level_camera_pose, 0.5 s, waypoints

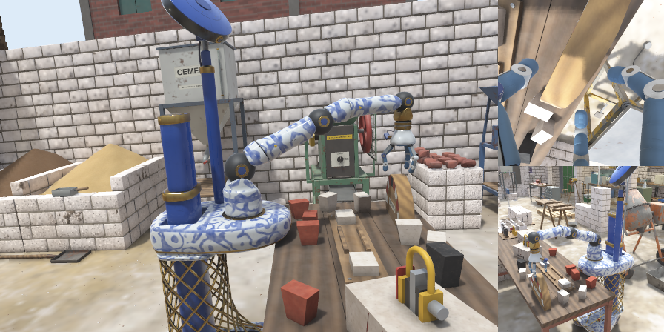R 570 311 1326, -1 100 0, 98 1 -21, 83, tips 0 -62 146, 37 22 147, -37 22 147. Base. Camera 524, -2 19 98, 100 8 0
R643578582499600500598501479083t500500500i500500500m500500500 B500500500

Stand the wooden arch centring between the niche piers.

R644595582500600499598500479083i500500499m500500499
